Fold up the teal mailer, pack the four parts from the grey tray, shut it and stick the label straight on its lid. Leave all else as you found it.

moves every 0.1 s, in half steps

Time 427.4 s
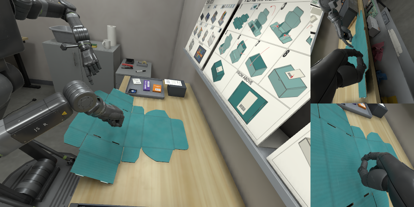C533 R467610362498600501569500572000t533578594i529609622m505540564r490538558l478537554e398582291 L432590434534594505469506595000t533422595i529390622m505459564r490463558l478463555e366524515

R412496558507532490500 L512472549493480507500
R438514544507524490500 L537484537495482506500
R464534530508514491500 L567498521497486503500
R487550518508506491500 L590508509497490503500
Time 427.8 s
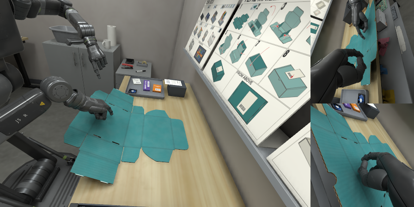C533 R454612372506600506580491559000t533578594i529609622m505540564r490538558l478537554e386590295 L439587442529595505458509590000t533422595i529390622m505459564r490463558l478463555e364522515

R492554517508504491500 L596510504500490503500
R493550510508504488500 L598512506
R493544505508504488500 L598514506
R493540499509502487500 L598516506e568532476
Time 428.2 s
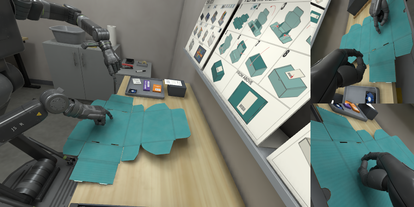C533 R453622374514598511581482557000t533578594i529609622m505540564r490538558l478537554e378593296 L458590443527596506454508588000t533422595i529390622m505459564r490463558l478463555e378530512

R494538497508502488500 L593516502e570528472
R497526497505502491500 L565510500
L528504499
R499512499499500501500
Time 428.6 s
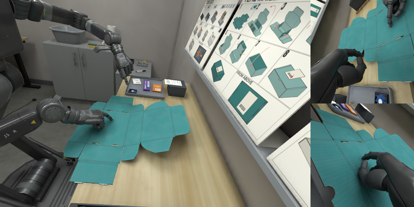C533 R453626375521596516580474555000t533578594i529612620m505540564r490538558l478537554e372594295 L471592444528596506454508588000t533422595i529390622m505459564r490463558l478463555e387534508

R499510499
Ri499497502
R501510499i500496502 L501500499
R501514499i500495502
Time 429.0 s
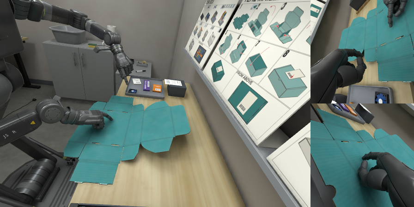C533 R453626375521596516579473555000t533578594i529613620m505540564r490538558l478537554e372594295 L471592444528596506454508588000t533422595i529390622m505459564r490463558l478463555e387534508

R500516497i500494502
R500518497
R500518497i500493503
Ri499492503
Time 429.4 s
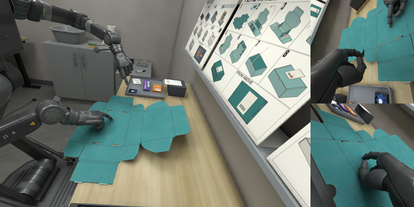C533 R453626375522596517579472554000t533578594i529613620m505540564r490538558l478537554e371594295 L471592444528596506454508588000t533422595i529390622m505459564r490463558l478463555e387534508

Ri499491503
Ri499490504
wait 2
Ri499489504 Lt503498500i500495498m500502504r500500501
Lt514492497i499488494m500497532r500504512l500500502
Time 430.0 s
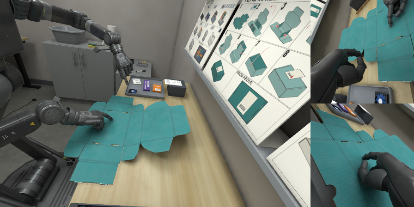C533 R453626375523596518579471554000t533578594i529613620m505540564r490538558l478537554e371594295 L471592444528596506454508588000t534421595i529387621m505461567r490463559l478463555e387534508

Lt520485491i499476484m499457560r498486548l499498526
Ri499488504 Lt519480484i498475481m499397540r494434560l490466549
Ri499487504 Lt511482481m499393504r492391523l479422531
Lt505488485i499491492m500435482r494407491l482418502
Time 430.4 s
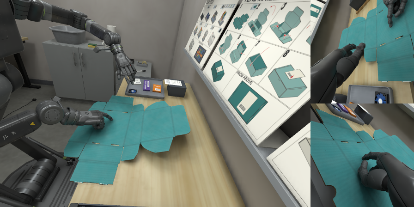C533 R453626375523596518579471554000t533578594i529612621m505540564r490538558l478537554e371594295 L471592444528596506454508588020t558402581i527362602m504371620r484403622l469430605e387534508

Ri499487504 Lt498494493i500495494r498454477
Lm500493493r500489490l500483487
Ri499487504 L506502500m500494494r500497496l501496496
R498520496 L537522504498498496500i500499499
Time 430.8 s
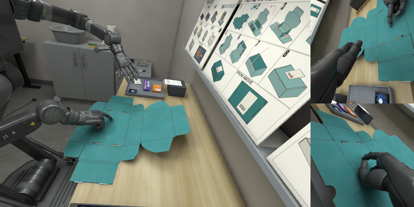C533 R453626375523596518579471554000t533578594i529611621m505540564r490538558l478537554e371594295 L471592444528596506454508588028t556396574i527357597m504349604r482356599l460378586e387534508

R498522496i499486504 L571546508498498493500
L594562513497498492500
R498522496 L600564516498500490500
L601564517498498487500
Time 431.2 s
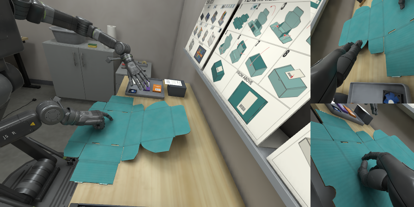C533 R453626375523596518579471554000t533578594i529611621m505540564r490538558l478537554e371594295 L489604447534594504453513588029t555396574i527357597m504347602r482355597l460377585e396542501

R497524494i499486504 L600562516498498487500
L600562516498498487500
Ri499485505 L598562514498498490500
L578558501
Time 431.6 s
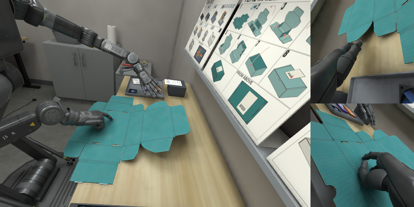C533 R453626375523595518579470554000t533578594i529611621m505540564r490538558l478537554e371594295 L509616450540592503453518587029t555396574i527357597m504347602r482355597l460377585e407554488

L555550485501500496500
Ri499484505 L540546477
L533544476
Ri498483505 L523532469
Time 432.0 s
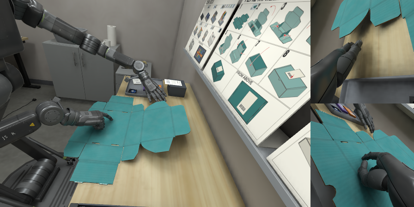C533 R453626375523595519579470554000t533578594i529611621m505540564r490538558l478537554e371594295 L516625445541591503454518587029t555396574i527357597m504347602r482355597l460377585e415560474

R497522497 L512516460
L507506454e509498487
Ri498483505 L504506455
Ri498482505 L505506456
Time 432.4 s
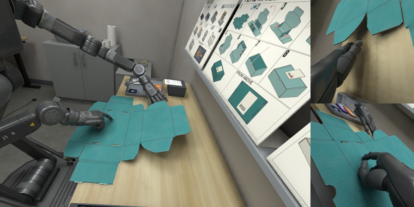C533 R453626375523595519579470554000t533578594i529611621m505540564r490538558l478537554e371594295 L517627437541591504453518587029t555396574i527357597m504347602r482355597l460377585e417560469

L504504455499500499500
L506492467490508493500
L506478484481518485500
Ri498482505 L504464490478524483500
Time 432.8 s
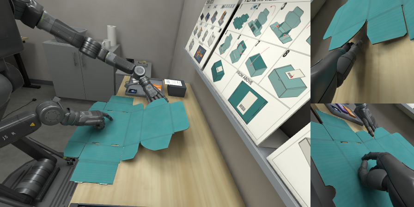C533 R453626375523595519579470554000t533578594i529611621m505540564r490538558l478537554e371594295 L518625431547588493462527588029t555396574i527357597m504347602r482355597l460377585e418562466

L498458485481528482500
L492452471487532485500
Ri498482505 L485452457491534486500
L487454452494530489500
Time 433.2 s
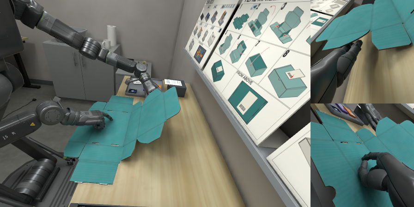C533 R453626375523595519579470554000t533578594i529610621m505540564r490538558l478537554e371594295 L516616424552582475485538591029t555396574i527357597m504347602r482355597l460377585e418563465

Ri498482505 L490464458497524492500
L493468464498520493500
L493468464500520492500
L481456456501524490500
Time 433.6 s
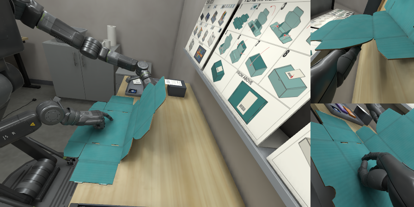C533 R453626375524595519579470554000t533578594i529610621m505540564r490538558l478537554e371594295 L515609417553578466501540592029t555396574i527357597m504347602r482355597l460377585e419562464

L465446452507528490500e494488530
L442442463513524501500e483478557
L423448478519516512500t501500500e476470573
L416464494519504515500e464472578
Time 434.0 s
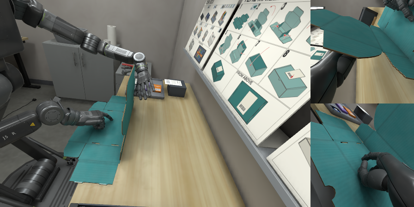C533 R453626375523595519579470554000t533578594i529610621m505540564r490538558l478537554e371594295 L503599410546582467513531594029t554396575i527357597m504347602r482355597l460377585e416558473

L421480501515496511500e459480571
L427488503509492508500t502500499e456480566
Ri498481504 L427490503507490507500
L424502503506490508500t503501499
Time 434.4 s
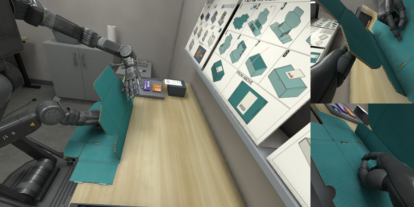C533 R453626375523595519579470554000t533578594i529610621m505540564r490538558l478537554e371594295 L488597411544587476505524597029t554396575i527357597m504347602r482355597l460377585e408554487

L418518501505490510500t503501499
L415528501502490510500
L416528499500490511500
Ri499481505 L443520500
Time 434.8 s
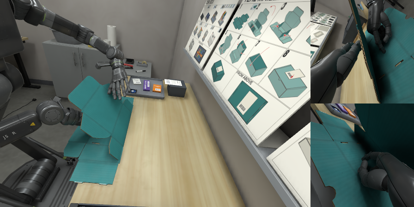C533 R453626375523595518579470554000t533578594i528610621m505540564r490538558l478537554e371594295 L471602412539590480496523597029t555396574i527357597m504347602r482355597l460377585e398552495

Lt502500500
L499502499
Ri499481505 Lt502501500
Lt503501500
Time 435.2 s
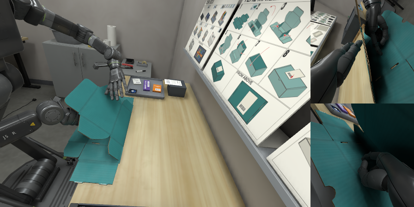C533 R453626375523595518579470554000t533578594i529610621m505540564r490538558l478537554e371594295 L469602412539590480496523597029t556396574i527357597m504347602r482355597l460377585e397552496

L506498500t502501500
L531490499500504497500t503501500
L564478499500508492500
L586470498500510489500t500501501e551502462
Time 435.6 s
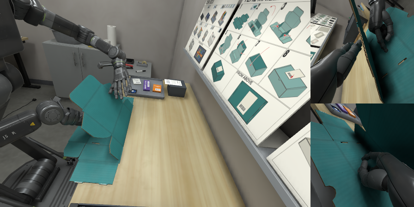C533 R453626375523595518579470554000t533578594i529610621m505540564r490538558l478537554e371594296 L477600412541589478500523597030t558396574i527357597m504347602r482355597l460377585e400553494

L590470496500512489500t501501501
L585482494495512490500t499500501
L576498494493510493500
Ri498481506 L573510494491510495500
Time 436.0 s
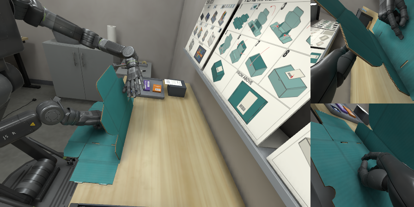C533 R453626375523595518579470554000t533578594i529610621m505540564r490538558l478537554e371594295 L493597411544585472509527596030t556396575i527357597m504347602r482355597l460377585e409555485

L573512497490508493500t501501500
L571524505493494496500
Ri498481505 L569540520499476501500t501500499
Ri498480505 L569552528502466504500t500500499
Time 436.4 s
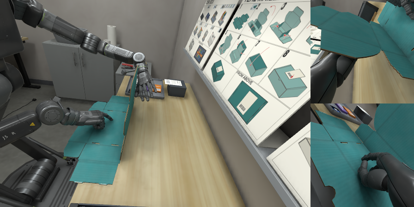C533 R453626375524595519579470554000t533578594i529610622m505540564r490538558l478537554e371594295 L507603413546584472503530595030t557397574i527357597m504347602r482355597l460377585e416558473

L565550533503464506500
Ri498481504 L541532559505472510500t499499500e511490494
L514510591508482515500e501474525
L497496616508488518500e496468540
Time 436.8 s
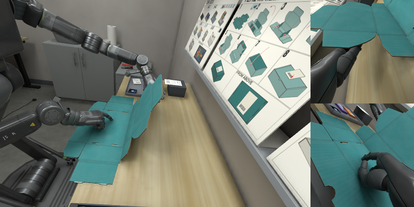C533 R454626375524595519579470554000t533578594i529609622m505540564r490538558l478537554e371595295 L514608426543588482485527595029t556396574i527357597m504347602r482355597l460377585e419557471

Ri498482504 L491492616508490518500
L492492615508490521500t501500500
L488492608508492521500
L465490574507494520500
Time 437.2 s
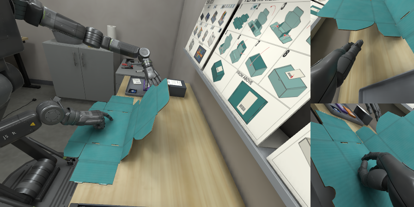C533 R453626375524595519579470554000t533578594i529609621m505540564r490538558l478537554e371594295 L512607447534593488477520595029t557396574i527357597m504347602r482355597l460377585e418551476

Ri499483505 L438490530504498517500
L417490502501500517500t498500501e437494575
L411490497499500516500e438488571
L411490494498500517500e440484562
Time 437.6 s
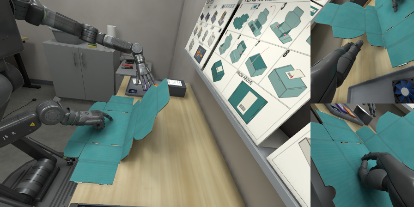C533 R453626375524595518579470554000t533578594i529610621m505540564r490538558l478537554e371595295 L494605451522597490474516595030t556396575i527357597m504347602r482355597l460377585e408549489

L413490494498500517500t499499500
L413490494498500517500
Ri498482504 L419490496499498516500
L446492497498498511500t498499500
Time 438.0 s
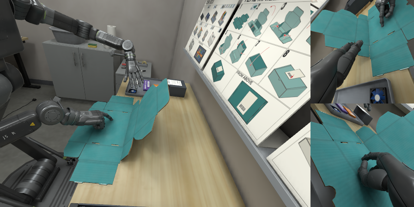C533 R453626375523595519579470554000t533578594i529610621m505540564r490538558l478537554e371594295 L477603450512599489471514595029t556396574i527357597m504347602r482355597l460377585e397546499

L477496498t496499500
hold
Ri499482505 Lt501500500
L503500497t503501500
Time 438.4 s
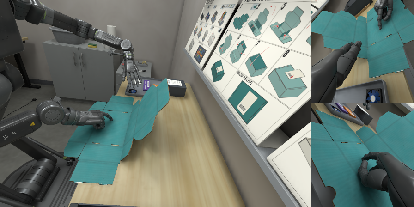C533 R453626375523595518579470554000t533578594i529610621m505540564r490538558l478537554e371594295 L476603450511599488471514595029t555396574i527357597m504347602r482355597l460377585e395545501

Li500501501m500501501
Lt500504506i501506507m500517514r500507507l500501501
Lt497512513i502519517m501573523r503548524l502516513
Lt490518517i502524519m501607488r506595505l510561516
Lt480519513i501524516m501587449r507595457l517583484
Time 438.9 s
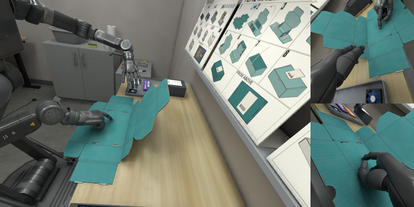C533 R453626375523595518579470554000t533578594i529610621m505540564r490538558l478537554e371594295 L475603450511599488471514595000t551407587i529374612m505420624r485407621l463400601e395545501

Lt483514507i500516508m501541444r505556439l515563455
Lt488506501i500509504
Lt496503500m500501492l503501479
Lt499503502m500499495r500499496
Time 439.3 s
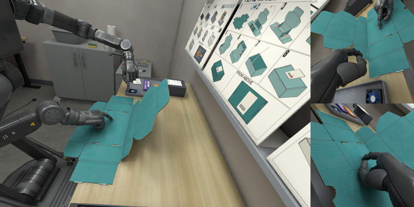C533 R453626375523595518579470554000t533578594i529610621m505540564r490538558l478537554e371594295 L476603450511599488471514595000t533419593i529390621m506461568r490463560l478463557e395545501

R497518494 L502498486500502503500t501503502m500499496l500500498
R494508495 L501498460500502506500
R493496493 L499498436499502507500t500501500
R491488495 L495496425498502509500e526502483
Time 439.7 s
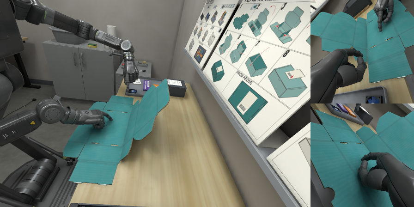C533 R453626375523596517579472554000t533578594i528608622m505540564r490538558l478537554e371594295 L476603446508599488471514595000t533422595i529390621m506460564r490462559l478463555e397546499

R483484489490496505500 L493500425500502508500
R462484476484486499500i499487503 L494508427503502506500
R445486463479476494500 L494518427506502503500
R439488457477472492500i500497501 L494520427504502501500
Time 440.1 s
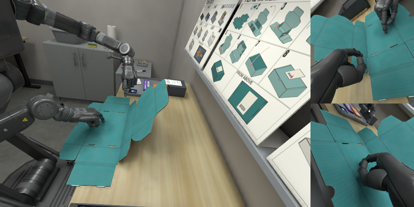C533 R448622372522597512576476560000t533578594i528593626m505540564r490538558l478537554e370592289 L474605431503599489472512595000t533422595i529390621m506460564r490462559l478463555e402548495

R437486459477472492500i500502500 L495520425504504501500
R437486462477472492500i500505499 L494522427506504503500
R439484463477472492500i501511497 L495520428507502501500
R440484464478472491500i501512497 L494520429507502501500e532508465
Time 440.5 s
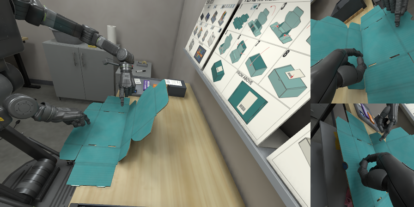C533 R435620363527596500559483579000t533578594i528597625m505540564r490538558l478537554e368586277 L473609415501600493474507596000t533422595i529390621m506460564r490462559l478463555e408551488

R440484464478472491500i501509497 L494520429506502500500e532508462
R439484466478472491500i500508497 L495522428506504500500e532510456
R452492472480474490500i500505498 L496520436e527512459
R477510484482474487500 L498516458503502500500
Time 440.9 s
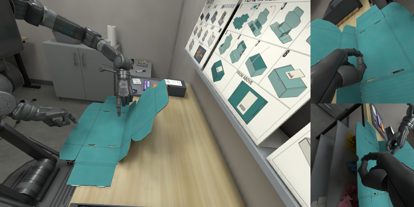C533 R424617356534594492542492590000t533578594i528609622m505540564r490538558l478537554e365579268 L473614401501600497476503597000t533422595i529390621m506460564r490462559l478463555e415553480

R500526494486474482500 L499514477
R510532501489474479500 L499512486500500500500
R510534501489474479500 L499514486
R508534500489474479500 L498514485
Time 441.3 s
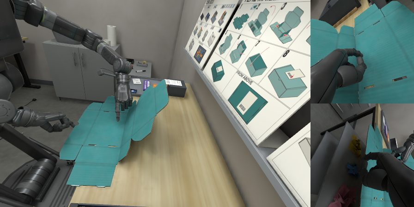C533 R425622355548587491525496597000t533578594i529610621m505540564r490538558l478537554e366577265 L473617398501600497476503597000t533422595i529390621m506460564r490462559l478463555e416554477

R507532501489474479500 L498512485
R509530502489474479500 L499512486
R513524504492478482500 L501512487
R524514500495486487500 L501514493
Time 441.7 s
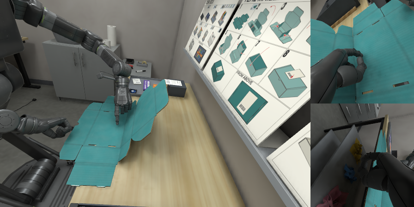C533 R428628356561579495508501600000t533578594i529610621m505540564r490538558l478537554e367576265 L472619395501600497476503597000t533422595i529390621m506460564r490462559l478463555e417556474

R534504499498492493500 L499514499
R540498501500494494500 L499514501
R534498501 L499512501
hold
